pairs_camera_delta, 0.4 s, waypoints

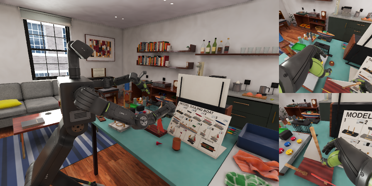R 203 200 1179, -45 64 62, 73 -14 67, 18, tips 15 30 125, 23 63 125, 6 63 125, -10 40 66, -22 39 59. L 87 -7 1256, 59 80 11, -12 22 -97, 30, tips 15 -16 124, 15 -77 125, 7 -44 74, -10 -40 66, -21 -39 60. Base. Camera 1404, 3 -97 -24

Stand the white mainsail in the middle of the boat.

R: position x=-21 y=+27 z=+29 rotation rx=+0.4 ry=+0.1 rz=-0.5 grip=-1 thumb thumb_x=+0 thumb_y=+0 thumb_z=+0 index index_x=+0 index_y=+0 index_z=+0 middle middle_x=+0 middle_y=+0 middle_z=+0 ring ring_x=+0 ring_y=+0 ring_z=+0 little little_x=+0 little_y=+0 little_z=+0 | L: rotation rx=+0.0 ry=+0.0 rz=-0.1 grip=+1 thumb thumb_x=+0 thumb_y=+0 thumb_z=+0 middle middle_x=+0 middle_y=+0 middle_z=+0 ring ring_x=+0 ring_y=+0 ring_z=+0 little little_x=+0 little_y=+0 little_z=-1 | base forward=+0 left=+0 turn_left=+0.0
